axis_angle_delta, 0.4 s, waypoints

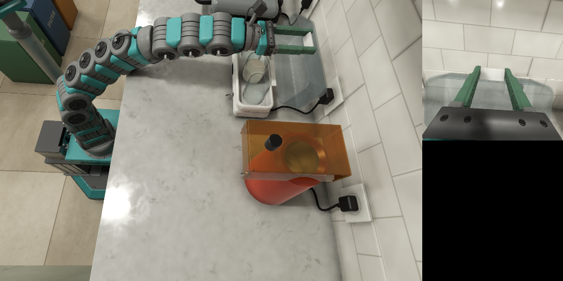R 770 59 1137, 100 0 3, 0 -100 0, 50. Camera 474 -408 1570, 9 37 -92, 99 1 10

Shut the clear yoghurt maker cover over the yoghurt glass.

position: -3.4 0.1 0.8; rotation: -0.01 1.00 0.05 4.6; gripper: 4.5
